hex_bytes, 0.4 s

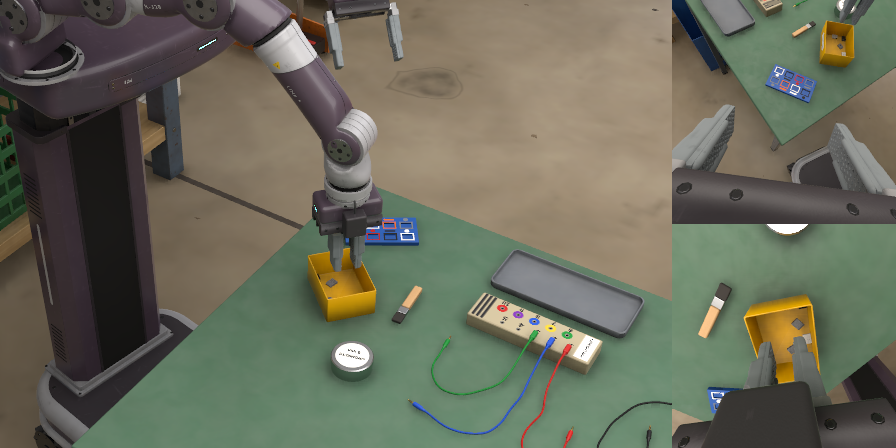R 41 1106 1304, 1 100 1, -96 1 -29, 21. L 78 963 1664, 19 74 -64, -96 2 -27, 94. Camera 1204, 1 62 78, 100 -2 0

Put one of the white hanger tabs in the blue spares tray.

84780AA4D7F473C7E2C7C7FC7FD7FB800800800000
